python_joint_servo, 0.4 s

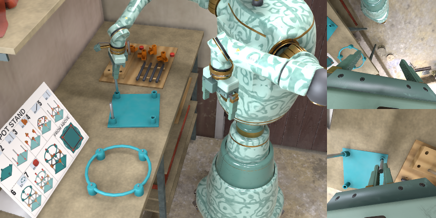R joints 100 60 -117 98 -117 70 24, 491 -359 135, 18 0 -98, -3 -100 0, 12. L joints 147 60 -119 131 154 -107 111, 313 253 379, 0 0 -100, -23 97 0, 110. Torso joints 416. Base. Camera 807 1109 1228, -26 -71 -66, -93 37 -4
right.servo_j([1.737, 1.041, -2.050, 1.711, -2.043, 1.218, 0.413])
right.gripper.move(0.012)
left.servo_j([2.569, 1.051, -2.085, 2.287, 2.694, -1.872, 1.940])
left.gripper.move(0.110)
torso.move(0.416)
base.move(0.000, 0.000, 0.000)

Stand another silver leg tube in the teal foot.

right.servo_j([1.692, 1.021, -2.046, 1.679, -2.048, 1.176, 0.429])
right.gripper.move(0.000)
left.servo_j([2.567, 1.049, -2.085, 2.284, 2.694, -1.871, 1.938])
